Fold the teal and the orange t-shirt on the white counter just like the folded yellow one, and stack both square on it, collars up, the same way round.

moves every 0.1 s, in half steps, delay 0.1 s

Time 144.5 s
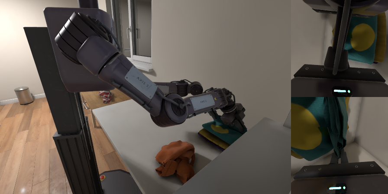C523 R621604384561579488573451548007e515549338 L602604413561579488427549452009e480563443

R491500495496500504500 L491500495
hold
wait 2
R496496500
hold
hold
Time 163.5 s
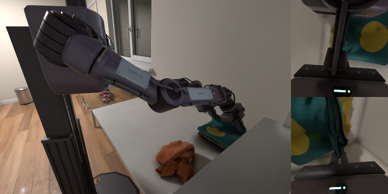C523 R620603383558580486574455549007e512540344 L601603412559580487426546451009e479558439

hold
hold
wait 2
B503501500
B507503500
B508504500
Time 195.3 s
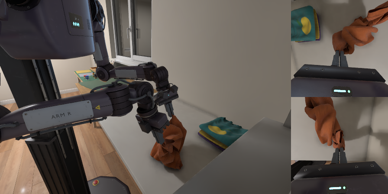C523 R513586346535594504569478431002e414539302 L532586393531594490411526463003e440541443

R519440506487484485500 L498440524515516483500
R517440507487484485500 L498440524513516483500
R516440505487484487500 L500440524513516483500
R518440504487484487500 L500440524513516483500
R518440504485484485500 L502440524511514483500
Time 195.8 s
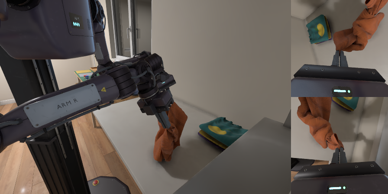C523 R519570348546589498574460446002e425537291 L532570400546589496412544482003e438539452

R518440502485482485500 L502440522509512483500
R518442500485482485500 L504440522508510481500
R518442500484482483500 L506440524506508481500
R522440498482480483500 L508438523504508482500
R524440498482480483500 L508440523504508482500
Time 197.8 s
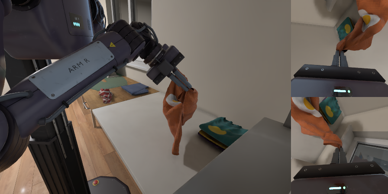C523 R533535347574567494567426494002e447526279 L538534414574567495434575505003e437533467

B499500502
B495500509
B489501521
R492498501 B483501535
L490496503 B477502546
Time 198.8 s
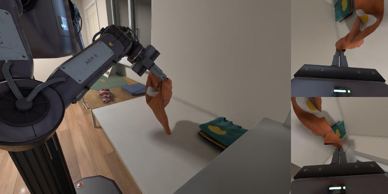C523 R516535382573567514566426513002e452526291 L502535449573567516435575486003e395533472

B463501574
B464501571
B466501565
B470501558
B475501550
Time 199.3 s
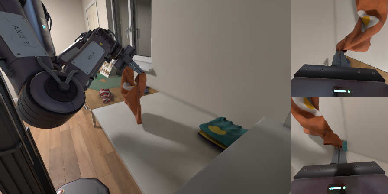C523 R491535411566567533560426530002e454526306 L460534471566567534441575469003e350533465

B481501539
B487501527
B493501514
hold
hold
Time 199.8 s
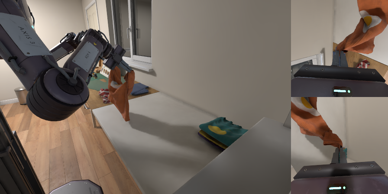C523 R479535420562567540556426536002e453526313 L441534476562567542445575463003e330533457

hold
hold
hold
hold
hold
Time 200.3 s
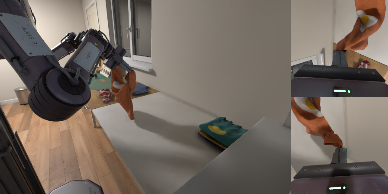C523 R479535420562567540556426536002e453526313 L442534476562567541444575463003e330533457

hold
hold
hold
hold
hold
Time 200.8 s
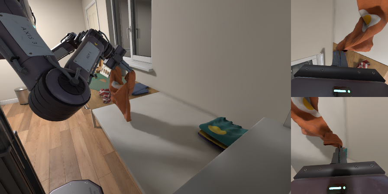C523 R480535420562567540556426536002e453526313 L442535476562567541444575463003e330533457

R512480497502500498500 L510480499502500498500
R526462496503500494500 L524462502503500494500
R532456495505500493500 L530456501503500494500
R534456495505500493500 L530456501505500493500
R532456495503500494500 L528454501505500493500
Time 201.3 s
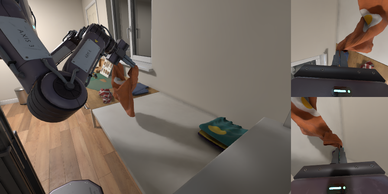C523 R485527419565564542554423534002e451528314 L447527477564563543447577465003e338536453

R532454497503500492500 L526454502505500493500
R530456497505500491500 L526454502503500492500
R530456497505500491500 L526454504503500492500
R530456495503500494500 L528456501505500493500
R532454495503500494500 L528456501505500493500
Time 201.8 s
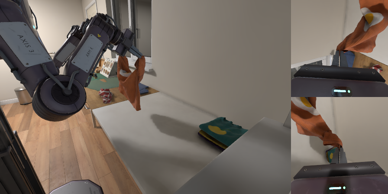C523 R494516419569557545548418531002e448530318 L455515478568557545452582468003e351537452

R532456497505500493500 L526454504503500492500
R530454497505500491500 L526454502503500492500
R530454495505500491500 L526454502505500493500
R528458496505500493500 L524458502505502493500
R516474499 L514474501
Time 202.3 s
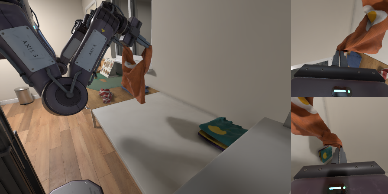C523 R503504418572551547543414528002e446533326 L464503479572551547457586472003e362534457

R504490500500500498500
R498496498500500498500 L496496498
R496498496
hold
hold
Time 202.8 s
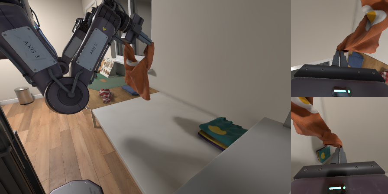C523 R505502418572550548542413527002e446533328 L465501479573550547458587473003e365534457

hold
hold
L498498498
hold
hold
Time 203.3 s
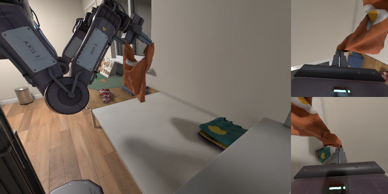C523 R505502418572550547542413527002e446533328 L465502479573550547458587473003e365534457

hold
hold
hold
hold
hold
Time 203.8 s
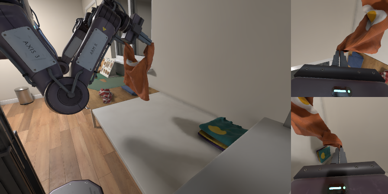C523 R505502418572550548542413527002e446533328 L465502479573550547458587473003e365533457

hold
hold
hold
hold
hold
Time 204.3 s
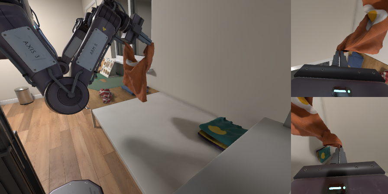C523 R505502418572550548542413527002e446533328 L465502479573550547458587473003e365533457

hold
hold
hold
hold
hold
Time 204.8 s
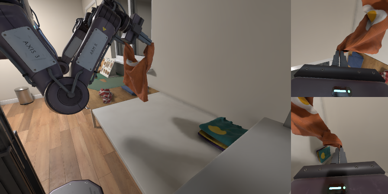C523 R505502418572550548542413527002e446533328 L465502479573550547458587473003e365533457

hold
hold
hold
hold
hold
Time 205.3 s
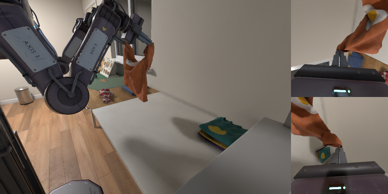C523 R505502418572550548542413527002e446533328 L465502479573550547458587473003e365533457

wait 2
R503502490 L491502507
R506506481498500502500 L483508516498500502500
R508508477 L480510518
R508508475498500502500 L479508516498498502500
R508508475498500502500 L482508518498498504500
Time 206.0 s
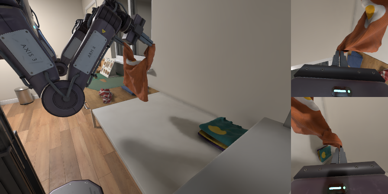C523 R507503415572551547543414528002e441535330 L463503481572551546457586472003e364535453

R508510477498500504500 L482508518
R510510477496500502500 L482510518498500502500
R508510477496500502500 L482508518498500502500
R508508475498500502500 L481510516498498504500
R510510475498500502500 L481510516498498504500
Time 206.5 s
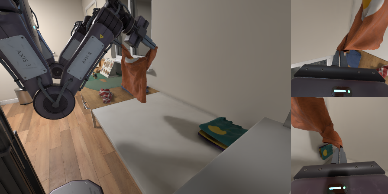C523 R509506409570555546545416531002e432539335 L458506487570554546455584470003e365538444

R510510477498500502500 L482508518498500502500
R508508477498502502500 L481508516498500502500
R503504486 L487504509
R499500494
hold
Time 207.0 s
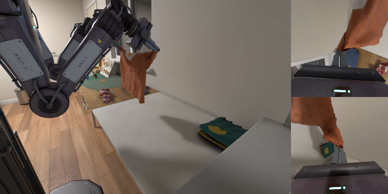C523 R512509404569557545547418531002e426540340 L455509491569557545453582468003e368539437

hold
R498498498
hold
R498498498500498500500
hold
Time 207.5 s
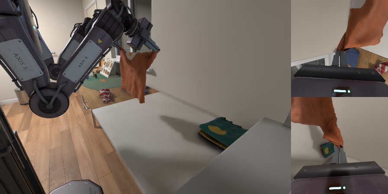C523 R512509403569557545547418531002e426540340 L454509491568557546452582469003e368539437

hold
hold
hold
hold
hold
B504500500
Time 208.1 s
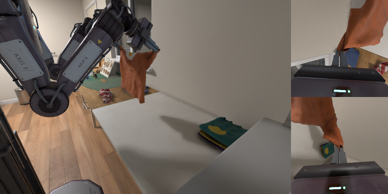C523 R512509403569557545547418532002e425540341 L454509491568557546452582469003e368539437

B511499500
B520498500
B528497500
B535497501
B541497501
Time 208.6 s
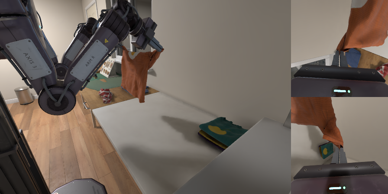C523 R518509407569557545547418532002e433540345 L461509494569557546453582469003e375539441

B545496501
B547496500
B548496500
L496496496500500500500 B548496500
L496498498 B546496501
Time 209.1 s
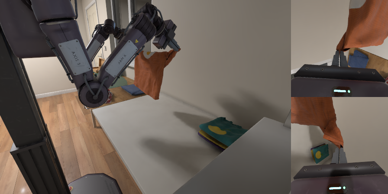C523 R541509419569557545547418532002e454540357 L483509507568557546453582468003e397539453

B542496501
B537497501
B530497500
B523498500
B515499500
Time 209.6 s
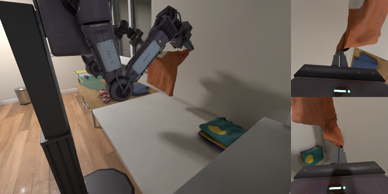C523 R561509431568557545547418532002e473540368 L503509518568557546452582468003e416539462

B507500500
hold
hold
hold
hold
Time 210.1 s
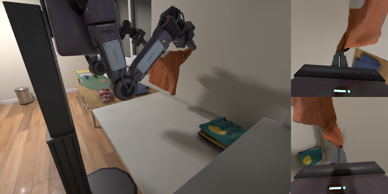C523 R563509432569557546547418532002e476540370 L505509519568557546453582468003e420539464

hold
hold
hold
hold
hold
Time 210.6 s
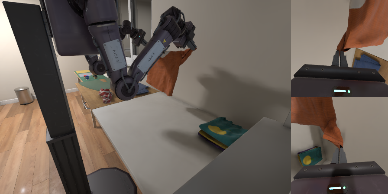C523 R564509432568557545547418532002e477540370 L506509520568557546452582468003e420539465

hold
hold
hold
R498498498
hold
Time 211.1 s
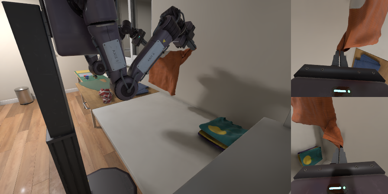C523 R564509432568557546547418532002e477540370 L506509520568557546452582468003e420539465

hold
hold
hold
hold
hold
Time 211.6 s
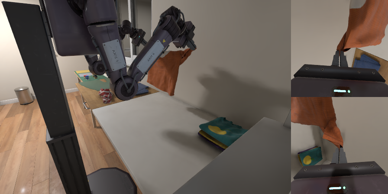C523 R563509432568557546547418532002e477540370 L506509520568557546452582468003e420539465

hold
hold
hold
hold
hold
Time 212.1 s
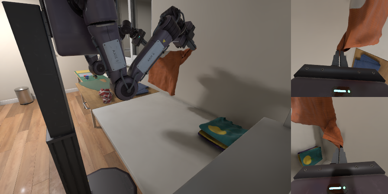C523 R563509432568557546547418532002e477540370 L506509520568557546452582468003e420539465

hold
hold
hold
hold
hold
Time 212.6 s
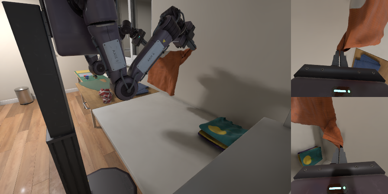C523 R563509432568557546547418532002e477540370 L506509520568557546452582468003e420539465

hold
hold
hold
hold
R517514511 L517512511
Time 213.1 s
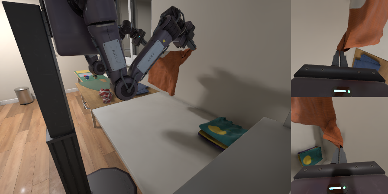C523 R563509432568557546547418532002e477540370 L506509520568557546452582468003e420539465

R538528523 L536526525
R547536528 L541536532
R543536528500500500500 L539538533
R538538523 L537538529
R534538519 L534538523
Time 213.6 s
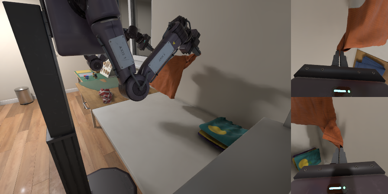C523 R574518439568557545548418532002e487538361 L516518527568558546452582468003e408534487

R532540519 L532540521
R532542519 L530542521
R532544519 L530546523
R530546519 L530546523
R530548521500500500500 L530548521
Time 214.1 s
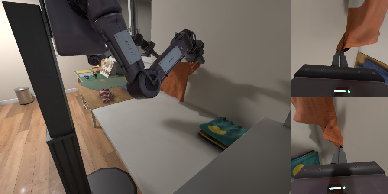C523 R584530445568557545548418532002e496534353 L525530533568557546452582468003e403527500

R528552520e515492511 L530550519e517494507
R524552516 L523552514
R513552509 L513552507500500500500
R496548496500500502500 L494548497498500502500
R479548486498500504500 L479546486496500504500
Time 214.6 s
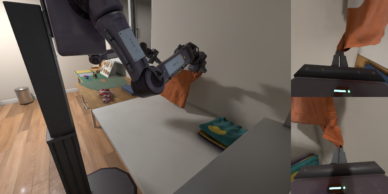C523 R590545449568558545548418532002e500532353 L532545538568558545452582468003e405525502

R464546475496500504500 L464544475496500504500
R457544470496500504500 L455544470496500504500
R457544470497500506500 L457544470496500504500
R459544472497500506500 L461544473497500506500
R463544473496500504500 L464546475497500506500
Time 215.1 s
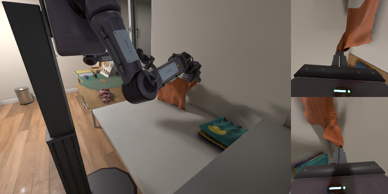C523 R580558443565562543552422534002e494533346 L522557531565562543448578465003e396526500

R464546475496500504500 L462546475497500506500
R461544473495500507500 L459544473496500504500
R459542473 L461542471496500504500
R459542473496500504500 L459544473497500506500
R461544471497500506500e476502482 L459544473497500506500
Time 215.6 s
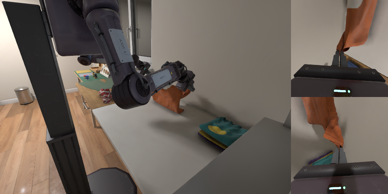C523 R570570436562567541556426537002e488534337 L512570524562567541444574463003e388526499

R461544473497500506500e474502482 L461542473496500504500
R459542473496500504500 L461542473496500504500
R459542472496500504500 L461542473496500504500
R461542471496500504500 L461542471498500504500
R461542471496500504500 L459542472499500506500
